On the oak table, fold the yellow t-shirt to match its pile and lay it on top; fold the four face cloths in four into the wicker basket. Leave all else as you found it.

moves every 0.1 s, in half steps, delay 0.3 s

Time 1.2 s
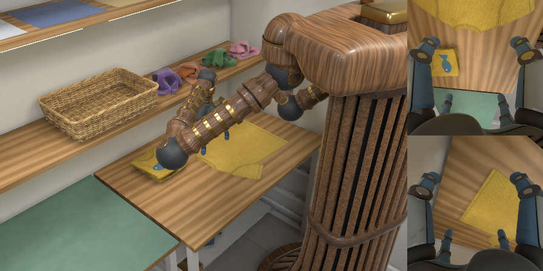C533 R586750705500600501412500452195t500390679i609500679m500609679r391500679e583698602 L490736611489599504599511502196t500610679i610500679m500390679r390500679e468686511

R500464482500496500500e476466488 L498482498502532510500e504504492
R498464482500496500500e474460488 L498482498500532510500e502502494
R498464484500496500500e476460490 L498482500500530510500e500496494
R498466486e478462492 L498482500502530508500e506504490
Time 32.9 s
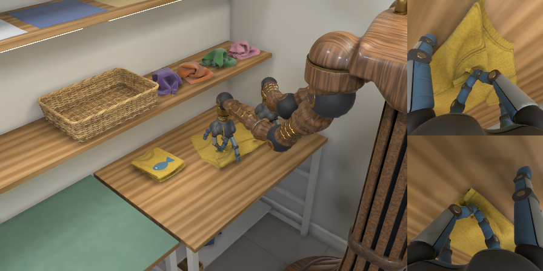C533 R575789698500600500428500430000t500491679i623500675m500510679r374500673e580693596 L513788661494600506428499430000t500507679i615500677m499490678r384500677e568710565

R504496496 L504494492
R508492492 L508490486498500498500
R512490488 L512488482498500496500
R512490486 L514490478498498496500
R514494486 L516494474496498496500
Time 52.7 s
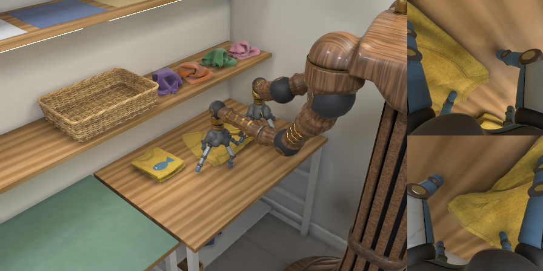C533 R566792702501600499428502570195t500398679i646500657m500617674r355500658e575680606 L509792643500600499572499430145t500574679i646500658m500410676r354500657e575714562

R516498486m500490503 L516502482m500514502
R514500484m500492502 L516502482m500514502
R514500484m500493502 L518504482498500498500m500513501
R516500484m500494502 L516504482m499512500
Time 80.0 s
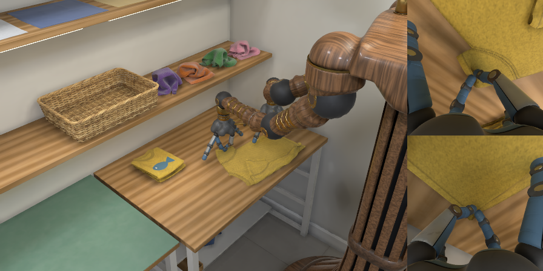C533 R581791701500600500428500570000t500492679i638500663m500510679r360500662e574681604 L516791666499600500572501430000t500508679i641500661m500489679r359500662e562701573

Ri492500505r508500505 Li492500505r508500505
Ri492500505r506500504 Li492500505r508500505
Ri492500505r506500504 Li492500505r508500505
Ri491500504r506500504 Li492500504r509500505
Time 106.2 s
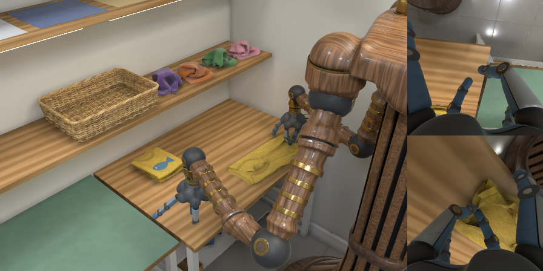C533 R606791676500600500427500432000t500491679i616500677m500509680r385500677e659738589 L481769523496600504513504401026t500523679i646500657m500477679r354500658e538709431

L504494488e484480490
L504494492498500498500e486484492
L504494492e488488496
L504494494498502498500e490490496
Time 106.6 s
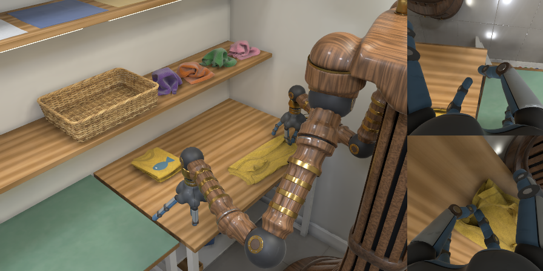C533 R606791676500600500427500432000t500491679i616500677m500509680r385500677e659738589 L482768520499600502511502401026t500523679i646500657m500477679r354500658e533704428

Le492492498
L502498498
hold
hold
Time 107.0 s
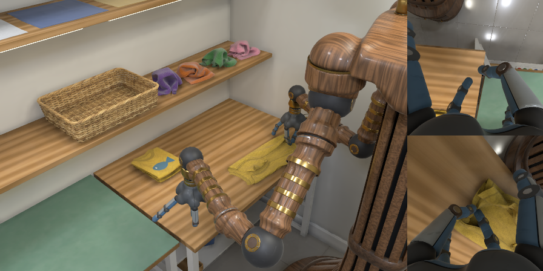C533 R606791676500600500427500432000t500491679i616500677m500509680r385500677e659738589 L482767518500600500511500401026t500523679i646500657m500477679r354500658e531701426

hold
hold
hold
L504496502
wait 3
R498494494502500498500
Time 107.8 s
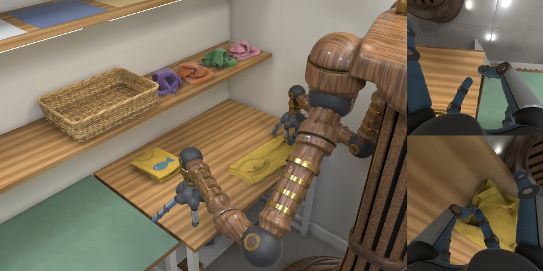C533 R606791676500600500427500432000t500491679i616500677m500509680r385500677e659738589 L482767518500600500510500401026t500523679i646500657m500477679r354500658e531700426

R492484488504500496500
R486474484506500494500
R482468480508500492500
R478466478508500492500
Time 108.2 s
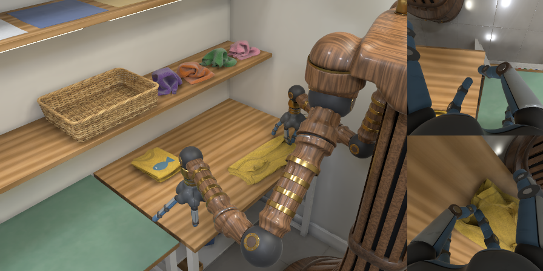C533 R605790676501600501427501432000t500491679i616500677m500509680r385500677e659738589 L482767518500600500510500401026t500523679i646500657m500477679r354500658e531700426

R476466476506500492500
R470466472508500490500
R468468470508500490500
R464470466508500490500
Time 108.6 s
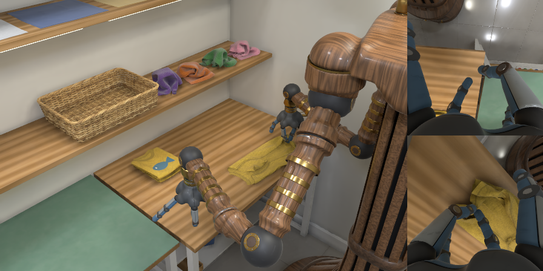C533 R600783671507600506427509432000t500491679i616500677m500509680r385500677e659738587 L482767518500600500510500401026t500523679i646500657m500477679r354500658e531700426

R464474466508500490500
R472484474506500492500
R484492484504500496500
R492494490502500498500
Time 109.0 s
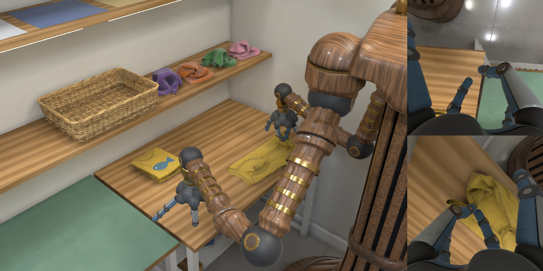C533 R593776665514598513428519433000t500491679i616500677m500509680r385500677e656738587 L482767518500600500510500401026t500523679i646500657m500477679r354500658e531700426

R492494490502500498500m500454460
R490494490502500498500
R490494490502498498500e484498494
R490494490502498498500e482498488
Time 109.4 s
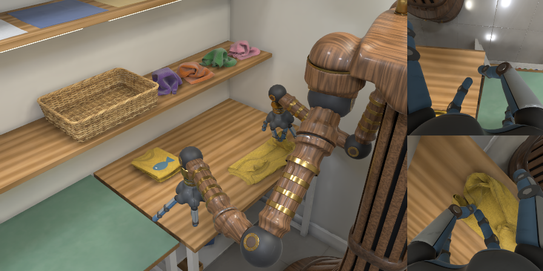C533 R589774661518597516429524434000t500491679i616500677m500509680r385500677e654738587 L482767518500600500510500401026t500523679i646500657m500477679r354500658e531700426

R488494486502500498500e478498486
R488494486504500496500e478498484
R488496488504500496500e478496482
R488496488504500496500e478496482
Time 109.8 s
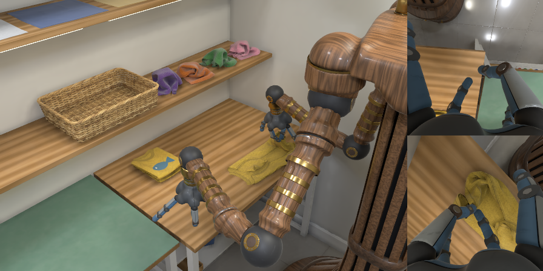C533 R586773659519596518430526434000t500491679i616500677m500509680r385500677e651737585 L482767518500600500510500401026t500523679i646500657m500477679r354500658e531700426

R488494486504500496500e478496484
R488494486504500496500e480496486
R480492480504500496500e472494480
R472490472506500494500e464492472
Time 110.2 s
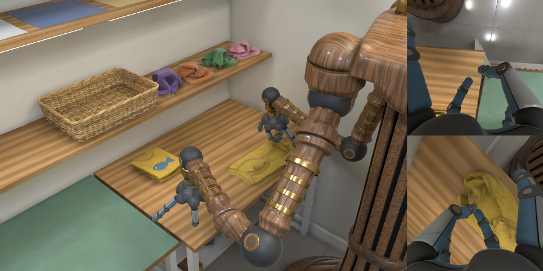C533 R583772656522595521430530435000t500491679i616500677m500509680r385500677e647737582 L482767518500600500510500401026t500523679i646500657m500477679r354500658e531700426

R468492468508500492500e462492472
R470492470508500492500e466490476
R476492476506500492500e470490480
R480494478504500494500e474492484
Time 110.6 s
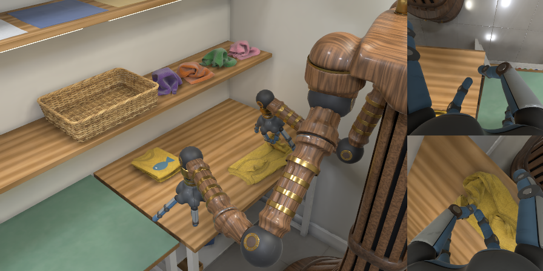C533 R578771651526593524432536436000t500491679i616500677m500509680r385500677e642736577 L482767518500600500510500401026t500523679i646500657m500477679r354500658e531700426

R488498486e484496490
R496498496502500500500
hold
hold
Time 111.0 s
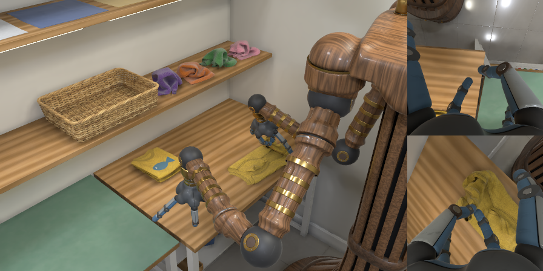C533 R572769646531591528434542438000t500491679i616500677m500509680r385500677e636734573 L482767518500600500510500401026t500523679i646500657m500477679r354500658e531700426

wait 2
R504500500
hold
R504500502
hold
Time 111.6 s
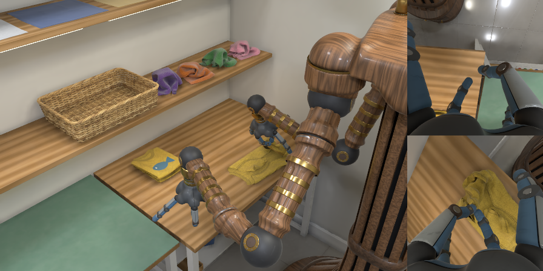C533 R572769646531591529434542438000t500491679i616500677m500509680r385500677e635734573 L482767518500600500510500401026t500523679i646500657m500477679r354500658e531700426

hold
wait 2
R494500490500500498500
R484500482502500498500
R476500476504500496500
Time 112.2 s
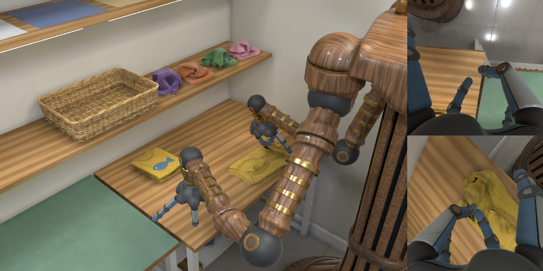C533 R572770646531591529434542438000t500491679i616500677m500509680r385500677e636734573 L482767518500600500510500401026t500523679i646500657m500477679r354500658e531700426

R472502472504500496500
R468502468506500496500
R466502466506500494500
R464504466506500494500
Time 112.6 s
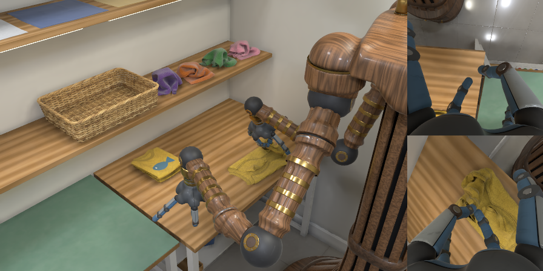C533 R569770643533590530435545439000t500491679i616500677m500509680r385500677e633733571 L482767518500600500510500401026t500523679i646500657m500477679r354500658e531700426

R462506464506500494500e464482476
R462508462506500494500
R460508458506498494500
R460512460506498494500
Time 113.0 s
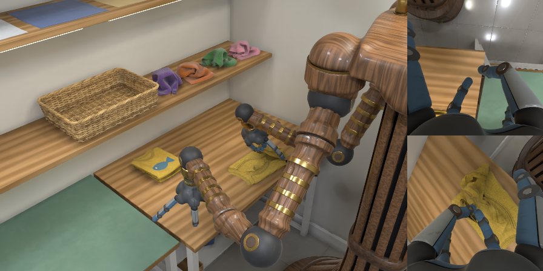C533 R561771636537587534437550441000t500491679i616500677m500509680r385500677e627731568 L482767518500600500510500401026t500523679i646500657m500477679r354500658e531700426

R464514464506500494500
R478508478
R494502494
hold
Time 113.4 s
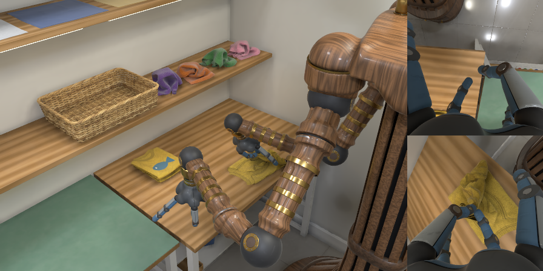C533 R552773627542582538440557444000t500491679i616500677m500509680r385500677e620727564 L482767518500600500510500401026t500523679i646500657m500477679r354500658e531700426

hold
hold
hold
hold
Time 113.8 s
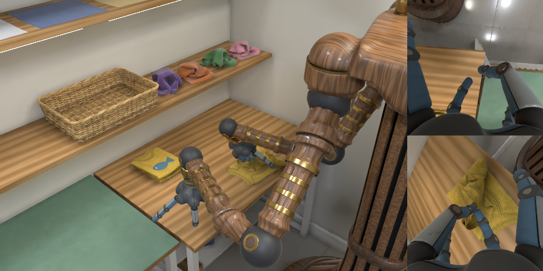C533 R549774625543581540441558445000t500491679i616500677m500509680r385500677e617725563 L482767518500600500510500401026t500523679i646500657m500477679r354500658e531700426

hold
hold
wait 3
R512492508498500502500
R522486516496500504500
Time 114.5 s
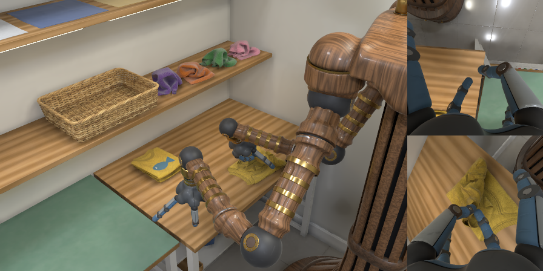C533 R549774625543581539441558444000t500491679i616500677m500509680r385500677e617725563 L482767518500600500510500401026t500523679i646500657m500477679r354500658e531700426

R528482522494500506500e512506496
R530480524494500506500e510504486
R532478526494500508500e508502486
R534478530494500508500e508502488
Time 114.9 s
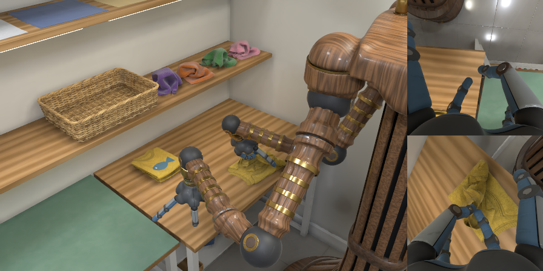C533 R551772627541583538439556443000t500491679i616500677m500509680r385500677e619726564 L482767518500600500510500401026t500523679i646500657m500477679r354500658e531700426

R536478532494500508500e506502490
R538478534492500508500e504500490
R542478536492500508500e498496486
R544480538492500508500e492492480
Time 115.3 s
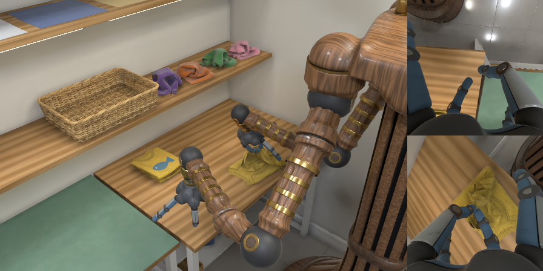C533 R558768633535587533436549440000t500491679i616500677m500509680r385500677e622728561 L482767518500600500510500401026t500523679i646500657m500477679r354500658e531700426

R546484540492502510500e486490478
R548488542490502510500e480486476
R550494542490500510500e474482478
R552498544490500510500e468478478
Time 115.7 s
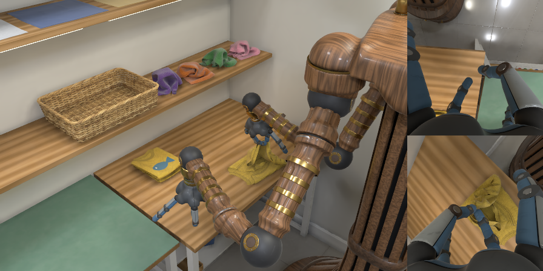C533 R566764641529592527433540437000t500491679i616500677m500509680r385500677e623728558 L482767518500600500510500401026t500523679i646500657m500477679r354500658e531700426

R554504546492500510500e460474482
R554510546492500510500e456474492
R554516544490500510500e470486512
R552520544490500510500e488500530
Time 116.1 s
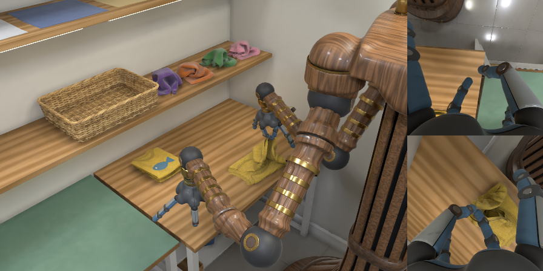C533 R577763650521596519430528435000t500491679i616500677m500509680r385500677e618724553 L482767518500600500510500401026t500523679i646500657m500477679r354500658e531700426

R552524546490500512500e498508538
R550526544490500512500e500508540
R548528540490502512500e502508540
R544530538492502510500e502508540
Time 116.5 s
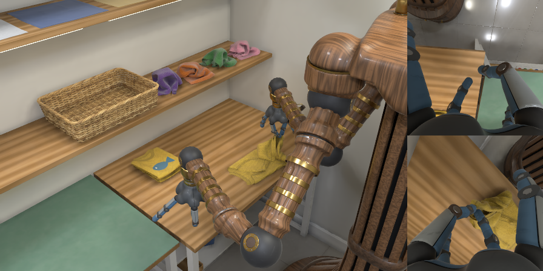C533 R588767660513599511428517432000t500491679i616500677m500509680r385500677e612721555 L482767518500600500510500401026t500523679i646500657m500477679r354500658e531700426

R544530536492500510500e502506540
R542530534492500510500e502504540
R538532532492500510500e502504540
R536530530492500510500
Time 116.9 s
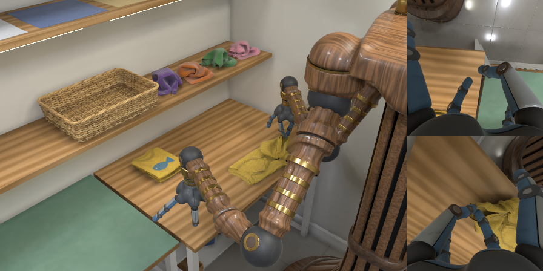C533 R597774669505600504427506432000t500491679i616500677m500509680r385500677e612723564 L482767518500600500510500401026t500523679i646500657m500477679r354500658e531700426

R534528528492500510500
R530526526494500508500
R528524522494500508500
R526522520496500508500
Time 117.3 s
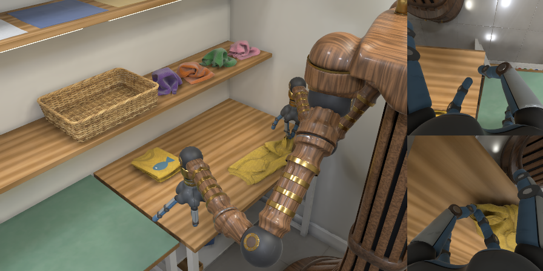C533 R605781676497600497427496432000t500491679i616500677m500509680r385500677e613724574 L482767518500600500510500401026t500523679i646500657m500477679r354500658e531700426

R524520520496500506500e500498528
R520518516496500506500e496498528
R512510510
hold
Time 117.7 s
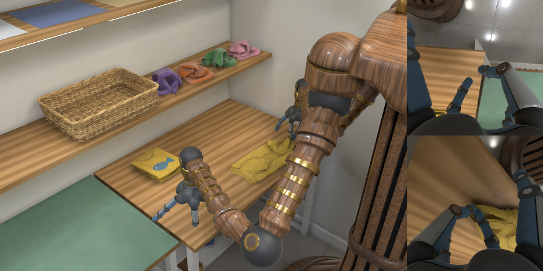C533 R610787680492599492427489432000t500491679i616500677m500509680r385500677e614725582 L482767518500600500510500401026t500523679i646500657m500477679r354500658e531700426

hold
hold
hold
R498488500
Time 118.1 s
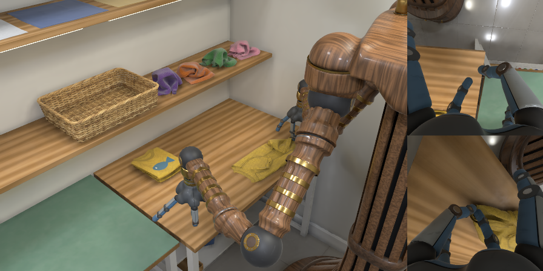C533 R612789682490599490428486432000t500491679i616500677m500509680r385500677e614725585 L482767518500600500510500401026t500523679i646500657m500477679r354500658e531701426

R492476498
R488466496
R484462494
R482456494e478486502
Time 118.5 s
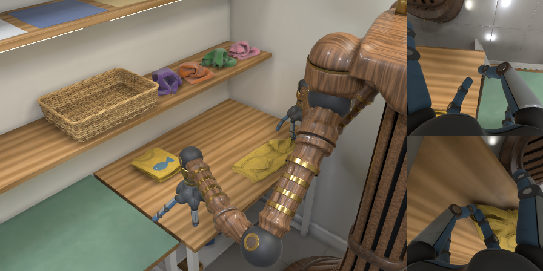C533 R611787682490599491428486432000t500491679i616500677m500509680r385500677e614725585 L482767518500600500510500401026t500523679i646500657m500477679r354500658e531701426

R478454494e474484502
R476452492e478484500
R474452488e478486498
R474454488e476484498
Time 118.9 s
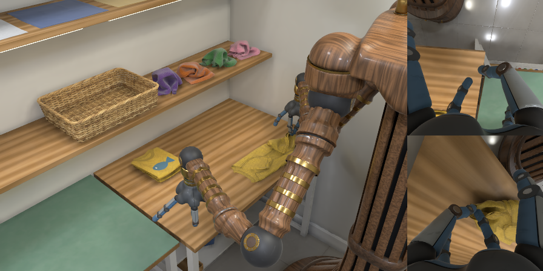C533 R607778681490599491428486432000t500491679i616500677m500509680r385500677e611723584 L482767518500600500510500401026t500523679i646500657m500477679r354500658e531701426

R474456488e462474496
R476458490e450462496
R478464490e446458494
R482470490e448458494
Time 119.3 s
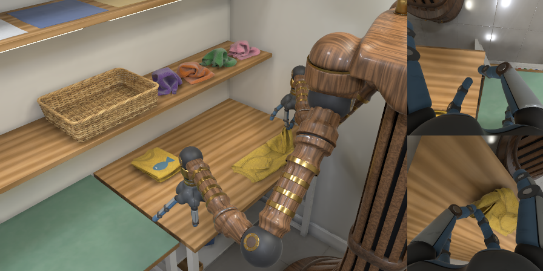C533 R601768678490599491428486432000t500491679i616500677m500509680r385500677e606720583 L482767518500600500510500401026t500523679i646500657m500477679r354500658e531701426

R486476492e454462494
R492486496e474476498
hold
hold
